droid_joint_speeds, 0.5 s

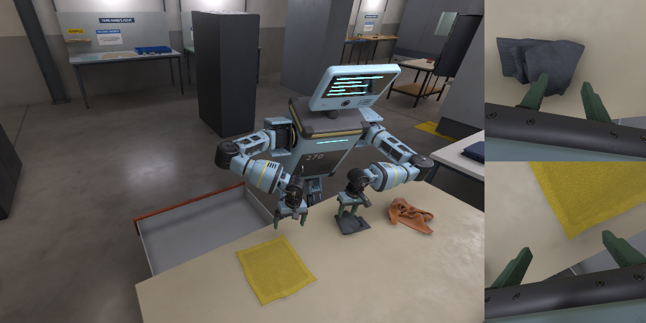R joints 127 64 -113 123 90 -78 61, 409 -304 933, 0 0 -100, -6 -100 0, 110. L joints 105 15 -92 110 81 -89 90, 383 1 908, 1 -1 -100, -9 -100 0, 52. Torso joints 440. Base. Camera 1110 -700 1756, -81 21 -54, 23 97 2

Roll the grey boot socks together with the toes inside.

[0.00, 0.01, 0.00, 0.00, 0.00, 0.00, -0.01, 0.00, 0.03, -0.11, -0.02, -0.11, 0.04, -0.08, -0.05, 0.53, 0.000, 0.000, 0.000, 0.000]
